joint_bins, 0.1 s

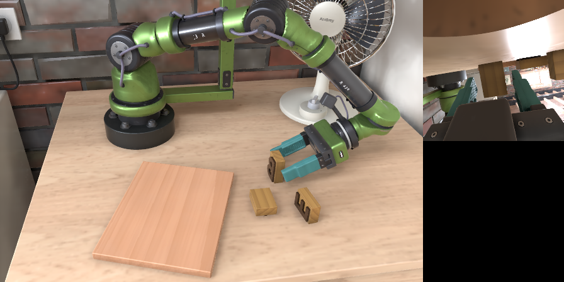R joints -59 66 13 68 -91 145 -71, 225 293 35, 4 -91 -41, 100 5 0, 62. Camera 866 42 538, -82 13 -56, 15 99 1

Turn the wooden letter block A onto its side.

127 126 127 123 123 136 122 167
